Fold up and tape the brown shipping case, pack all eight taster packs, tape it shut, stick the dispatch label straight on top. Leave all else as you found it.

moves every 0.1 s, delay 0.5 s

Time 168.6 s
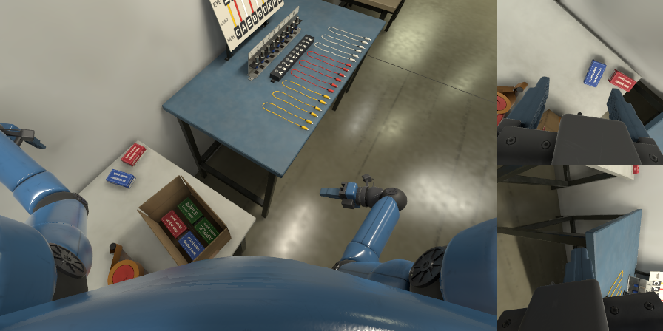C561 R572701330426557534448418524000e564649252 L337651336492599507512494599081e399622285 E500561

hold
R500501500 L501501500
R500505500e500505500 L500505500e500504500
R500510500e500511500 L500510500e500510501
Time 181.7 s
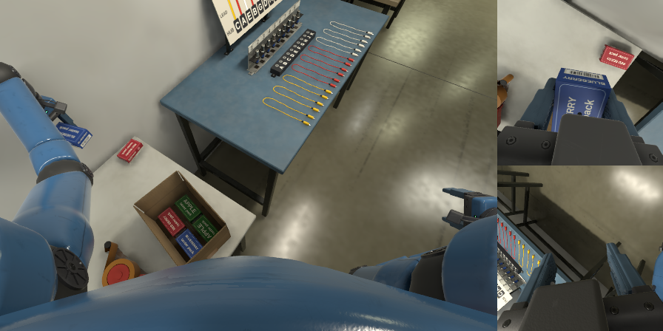C561 R644646298515581557519554418070e576648248 L353652360500600499530501595062e402613300 E500561

R531474484485484478500
R532474484484484479500
R532475483483484479500
R531475483482484481500
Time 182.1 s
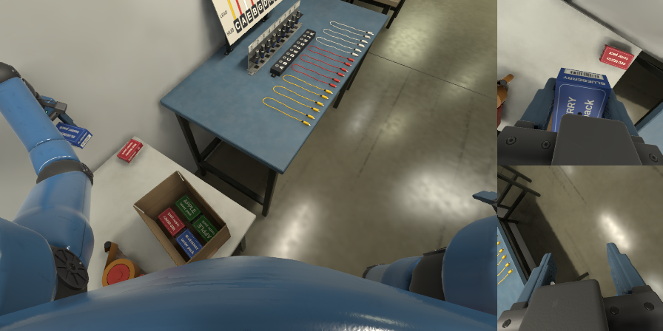C561 R658635291533578553556529422070e585645249 L353652360500600499530501595062e402613300 E500561

R531474483480485482500
R532474483479485483500
R532474483478485485500
R531474482477485487500
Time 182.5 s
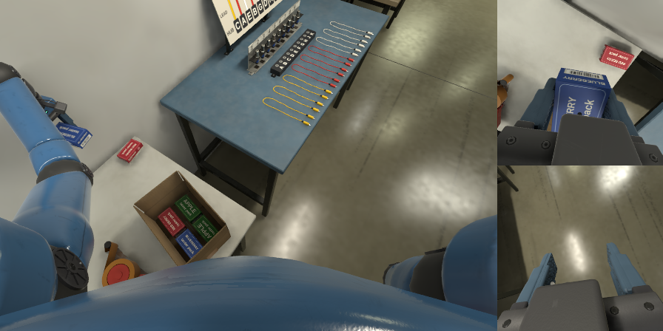C561 R673624284547576545577489438070e597640250 L353652360500600499530501595062e402613300 E500561

R531474482477485489500
R531474482476485490500
R531474482476485492500
R531473482476486494500
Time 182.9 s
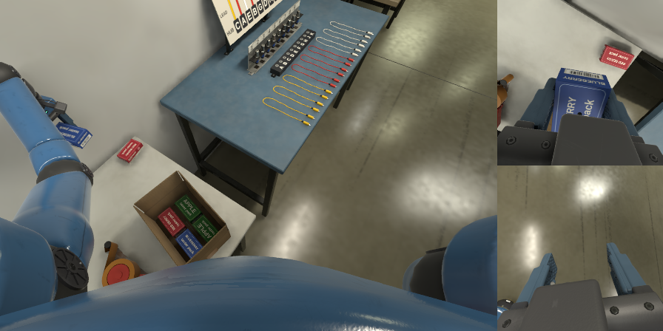C561 R687612276558574534581452467070e609633250 L353652360500600499530501595062e402613300 E500561

R531473482475486495500
R528476483477486497500
R517485490486492499500
hold
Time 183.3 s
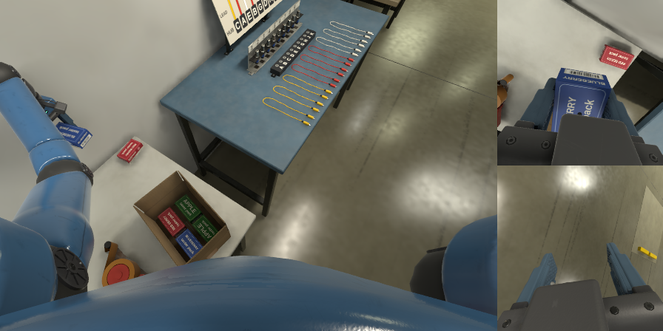C561 R701601268563575521575435507070e622622251 L353652360500600499530501595062e402613300 E500561

R500500500500500499500
hold
hold
R500500499500500500500
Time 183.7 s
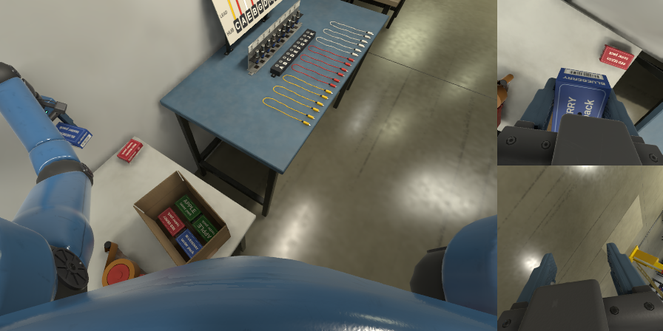C561 R714590261564577507566441546070e631610251 L353652360500600499530501595062e402613300 E500561

R501500499 L500498499
hold
hold
hold
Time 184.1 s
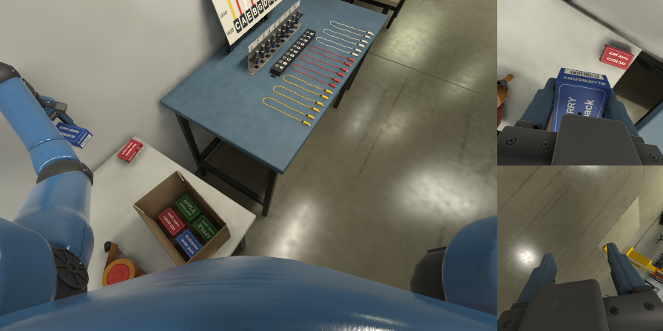C561 R714590261564576507566440546070e631611251 L353652360500600499530501595062e402613300 E500561

B500500501
B498497509
B495493524
B492488539
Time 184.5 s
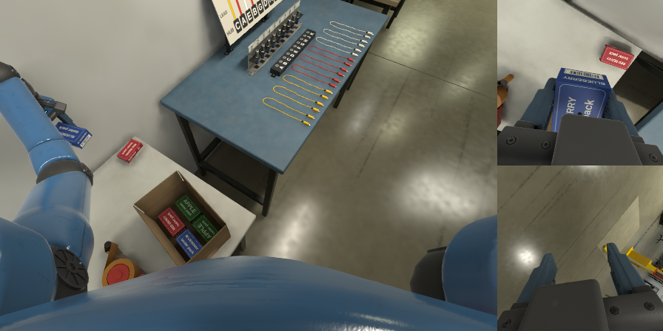C561 R714590261564576507566440546070e631611251 L353651359500600499530501595062e402613300 E500561

B489485551
B487482560
L501498498 B486480565
B487480565
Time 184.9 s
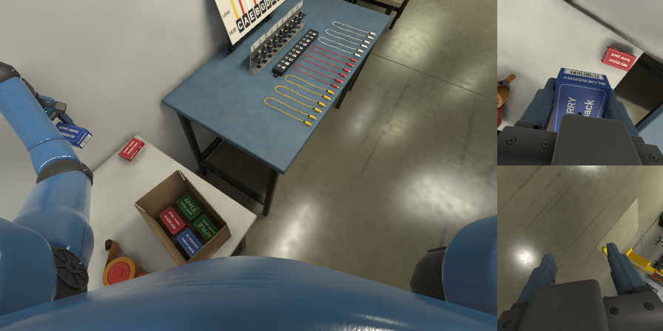C561 R714589261564576507566440546070e632611251 L353652359500600499530501595062e403613300 E500561

B488482560
B490485551
B492489538
R499499501 B496493523
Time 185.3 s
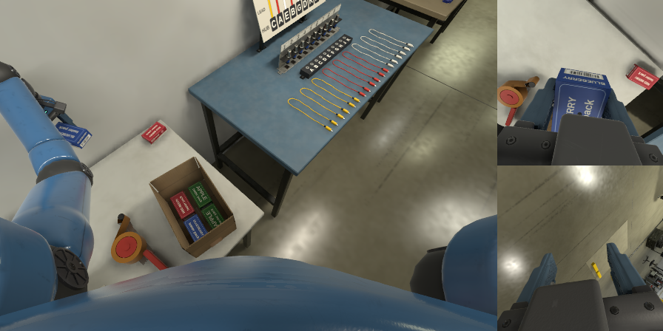C561 R714590261564576507566440546070e631611252 L353651359500600500530500595062e402613300 E500561

B499498509
B500500507
B500500513
B500499523
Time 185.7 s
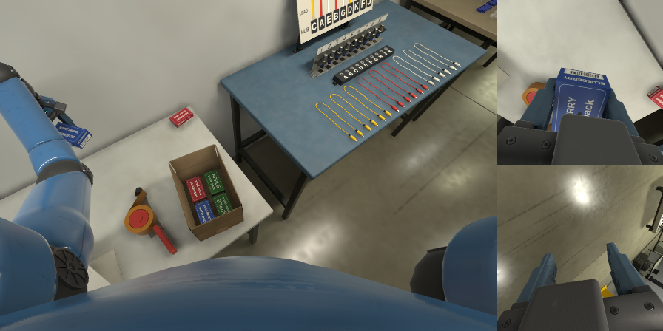C561 R714590261564576507566440546070e631611251 L353651359500600500530500595062e402613301 E500561

B500498530
B500498538
B500498546
B500497553
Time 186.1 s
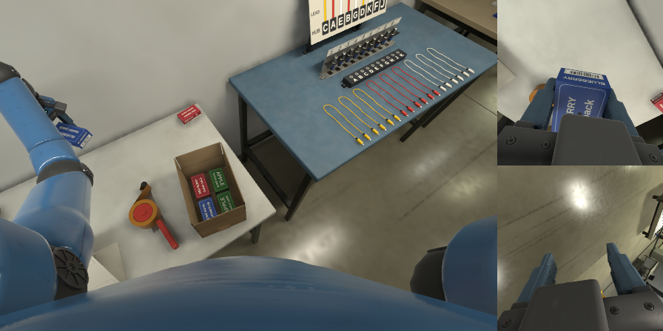C561 R714590261564576507566440546070e631611251 L353651359500600499530501595062e402613300 E500561

B500497559
B501497564
B501496569
B500496573
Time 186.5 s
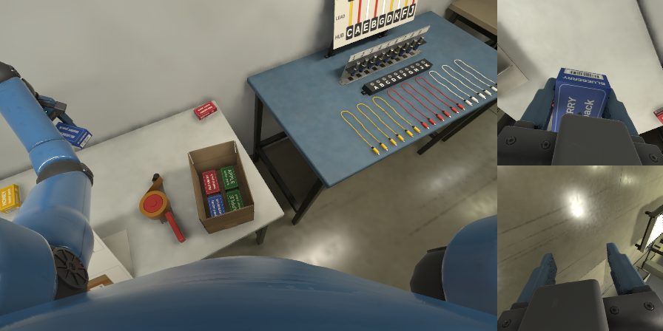C561 R714590261564576507566440546070e631611252 L353651359500600499530501595062e402613300 E500561

B500497576
B501496577
B501496579
B500496580
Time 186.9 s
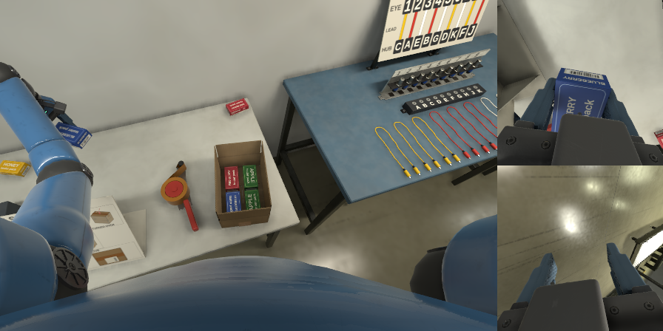C561 R714590261564576507566440546070e631611251 L353651359500600499530501595062e402613300 E500561

B500496580
B501496577
B501496575
B500497572
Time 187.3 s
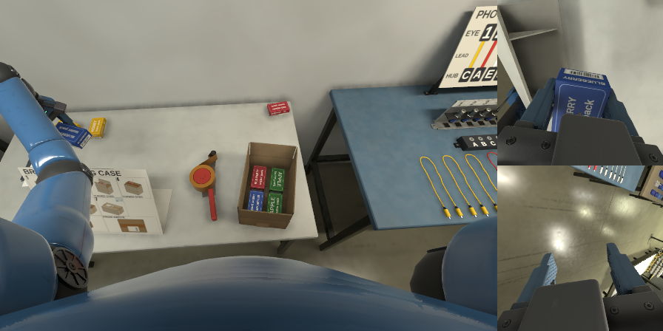C561 R714590261564576507566440546070e631611252 L353651359500600499530501595062e402613300 E500561

B500497568
B501497563
B501497557
B500497551
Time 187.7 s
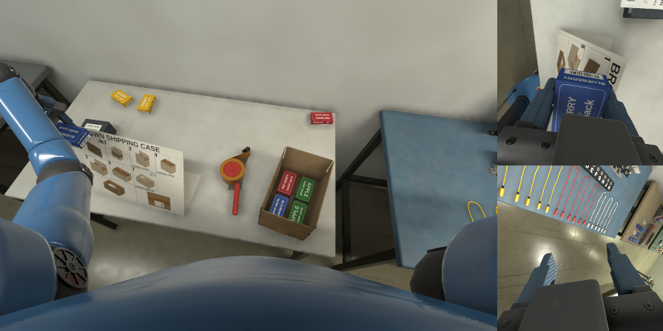C561 R714590261564576507566440546070e631611252 L353651359500600499530501595062e402613300 E500561

B500498543
B500498536
B500499528
B500499521
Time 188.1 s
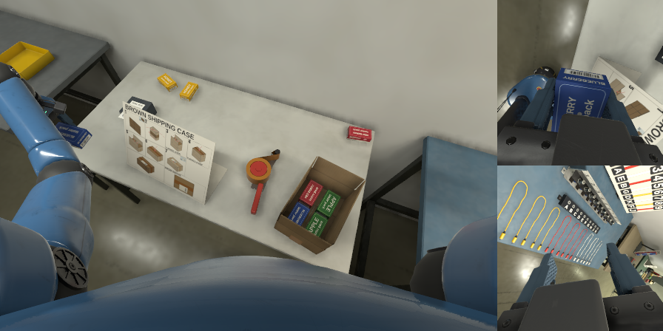C561 R714589261564576507566440546070e631611252 L353651359500600500530500595062e402613300 E500561

B500499512
hold
B500500501
B501500502
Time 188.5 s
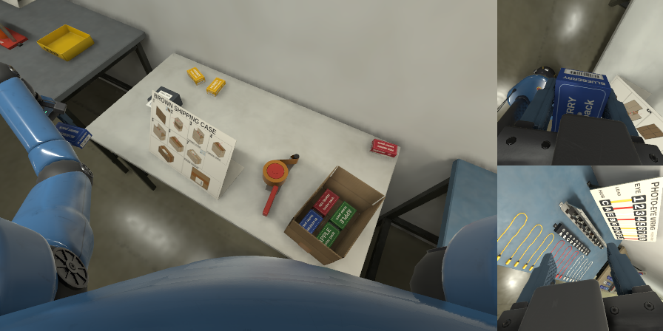C561 R714590261564576507566440546070e631611252 L353651359500600499530500595062e402613300 E500561

B501499504
B501498506
B502497508
B502497509
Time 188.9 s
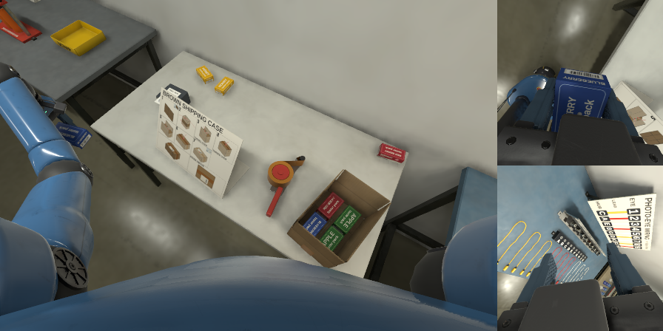C561 R714590261564576507566440546070e631611251 L353651359500600499530501595062e402613300 E500561

B502497510
B503497512
B503496513
B503496514
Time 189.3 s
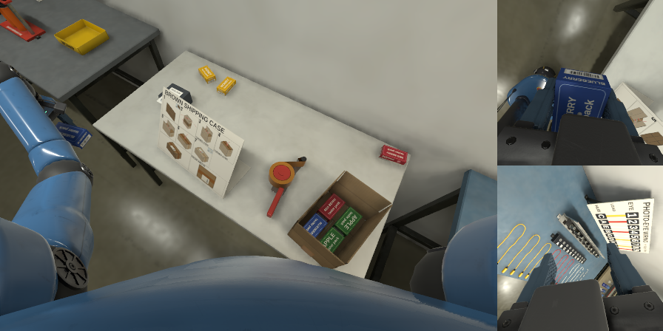C561 R714589261564576507566440546070e631611252 L353651359500600499530501595062e403613300 E500561

B503496515
B504495516
B504495516
B504495516
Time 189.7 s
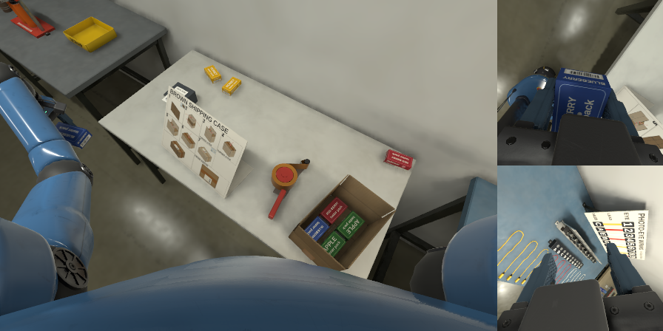C561 R714590261564576507566440546070e631611252 L353651359500600499530501595062e402613300 E500561

B503495517
B503495517
B504495517
B504495517
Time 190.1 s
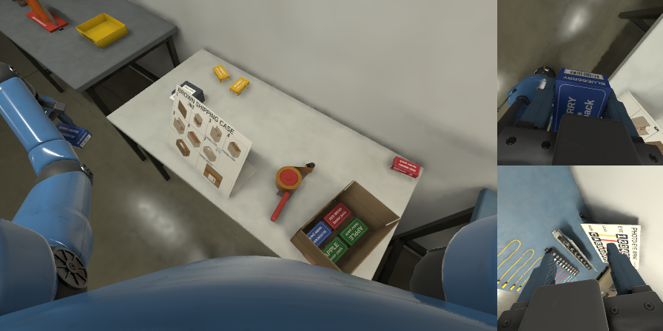C561 R714589261564576507566440546070e631611252 L353651359500600499530501595062e402613300 E500561

B504495516
B503496515
B503496515
B503496514
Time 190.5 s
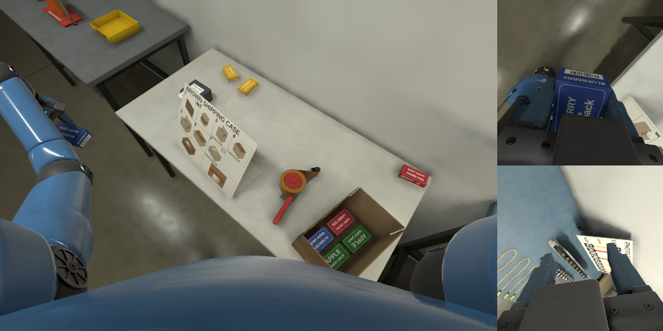C561 R714590261564576507566440546070e631611252 L353651359500600499530501595062e402613300 E500561

B503496513
B503497512
B502497511
B502497509
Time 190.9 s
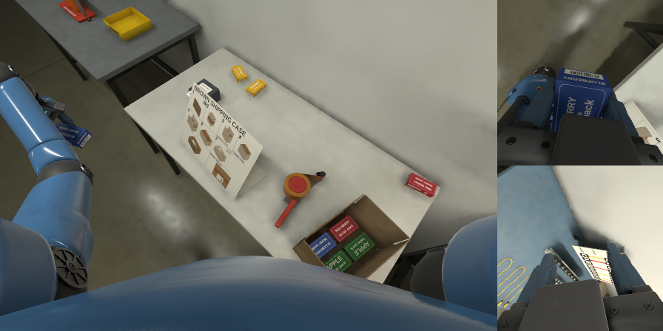C561 R714590261564576507566440546070e631611251 L353651359500600499530501595062e402613300 E500561

B502498507
B501498505
B501499504
B501499503
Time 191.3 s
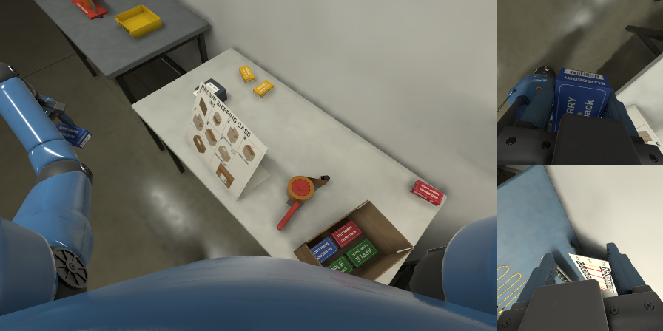C561 R714590261564576507566440546070e631611251 L353651359500600499530501595062e402613300 E500561

hold
hold
hold
hold
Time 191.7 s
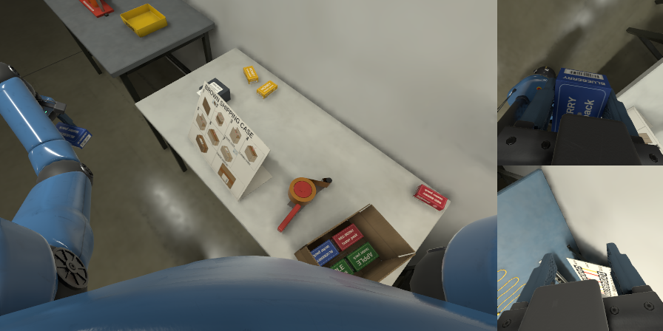C561 R714590261564576507566440546070e631611251 L353651359500600499530501595062e402613300 E500561

hold
hold
hold
hold
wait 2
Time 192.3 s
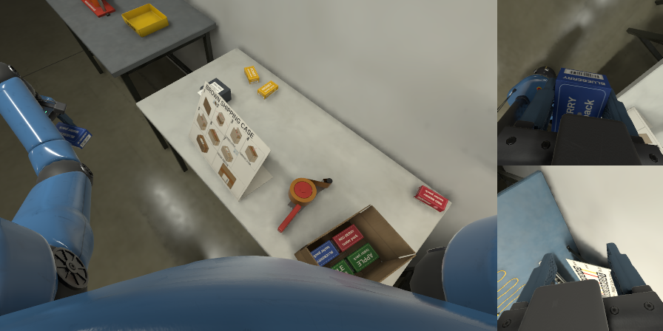C561 R714590261564576507566440546070e631611252 L353651359500600499530501595062e402613300 E500561

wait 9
B497503500
B491510500
B484518500
B482520500
B485516500
hold
B499501502
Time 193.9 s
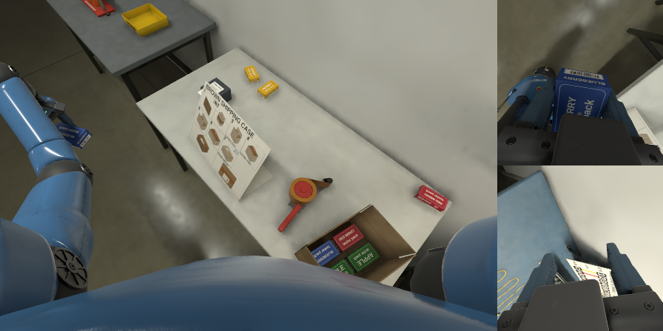C561 R713591260564577507566441546070e630611251 L352651359499600499530501595062e402613299 E500561

B502497504
B504496506
B505495509
B504495512
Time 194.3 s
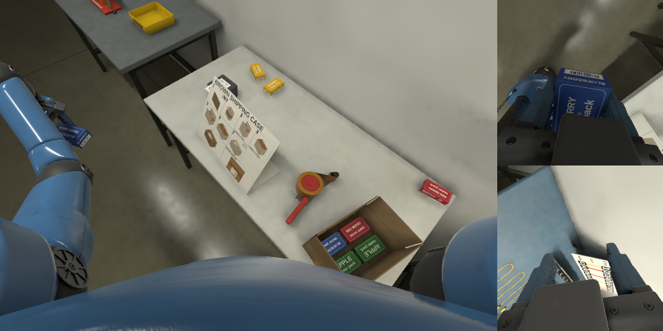C561 R714588261565576508565439545070e634611254 L354652360501600500530500595062e405613303 E500561

B504495514
B504495515
B505494516
B506493516
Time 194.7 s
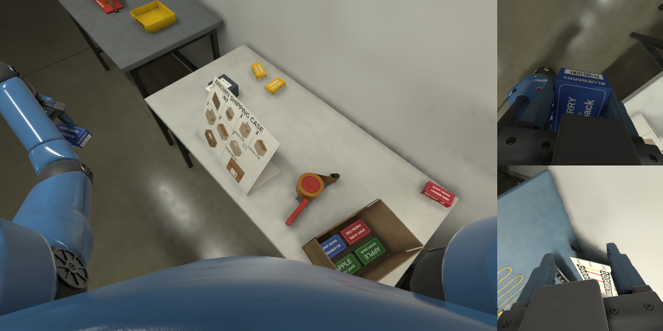C561 R713591260564577507566441546070e629611249 L352651359499600499530501595062e401613299 E500561

B506493516
B506493515
B505494514
B504495512
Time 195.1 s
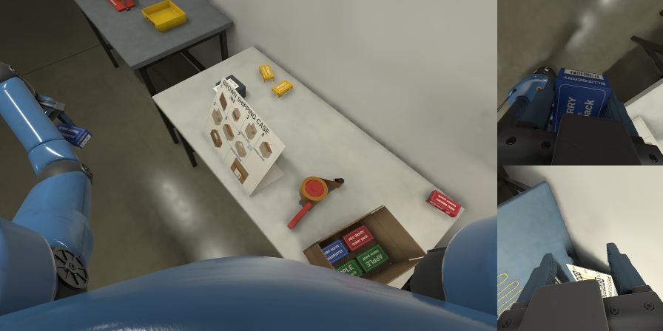C561 R714589261565576507566440546070e632611252 L353652360500600500530500595062e403613301 E500561

B503496510
B503497508
B502498505
hold
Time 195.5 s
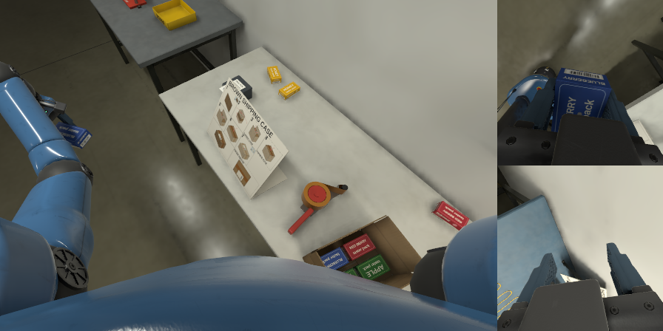C561 R714590261564576507566440546070e630611251 L353651359500600499530501595062e402613300 E500561

hold
hold
hold
hold
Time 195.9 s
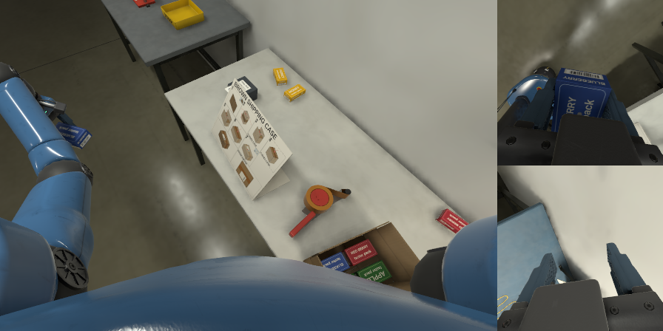C561 R714589261564576507566440546070e631611252 L353651359500600499530500595062e402613300 E500561

hold
hold
hold
hold
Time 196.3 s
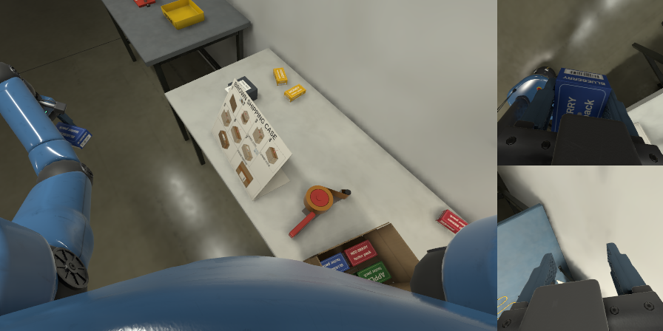C561 R714590261564576507566440546070e631611252 L353651359500600499530501595062e402613300 E500561

hold
hold
hold
hold
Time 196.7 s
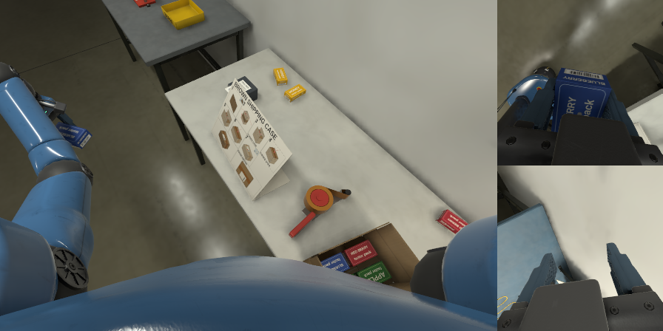C561 R714590261564576507566440546070e631611251 L353651359500600499530501595062e402613300 E500561

hold
hold
hold
hold
hold
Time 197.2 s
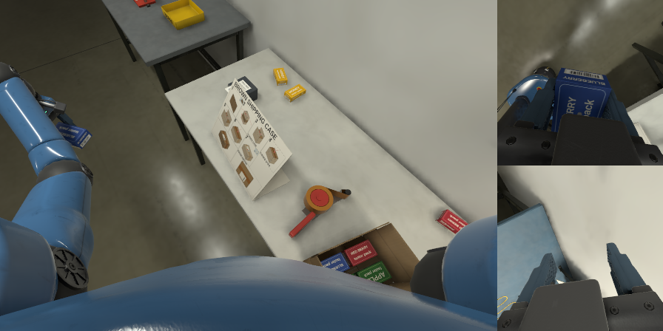C561 R714590261564576507566440546070e631611251 L353651359500600499530501595062e402613300 E500561

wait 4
R501523504499499506500
R502547508498499513500
R503555510498499516500
R503554511498499517500
R501554510497499519500
R500553509497499521500
R500552509497499520500
